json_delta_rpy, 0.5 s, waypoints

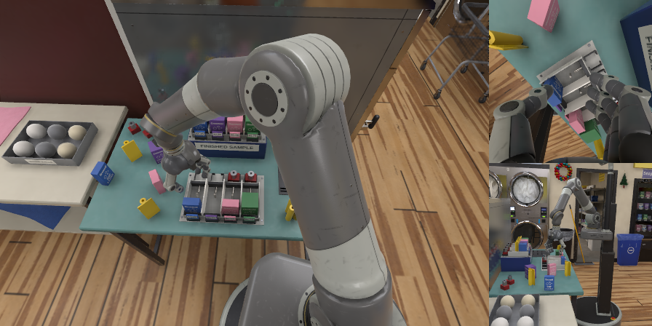R 353 469 1002, 3 -2 -100, 93 -37 3, 64, tips 0 -45 176, 30 42 178, 0 42 178, -30 43 178. Base. Head 15 56. Camera 8 176 1704, 54 15 -83, 27 -96 0

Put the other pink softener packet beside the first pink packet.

{"arm": {"position": {"x": -0.2, "y": 149.9, "z": -10.9}, "rotation": {"roll": -0.1, "pitch": -1.2, "yaw": -24.0}, "thumb": {"thumb_x": 0.0, "thumb_y": -0.7, "thumb_z": 0.0}, "index": {"index_x": 0.0, "index_y": 0.1, "index_z": 0.1}, "middle": {"middle_x": 0.0, "middle_y": 0.1, "middle_z": 0.1}, "ring": {"ring_x": 0.0, "ring_y": 0.4, "ring_z": 0.0}}}
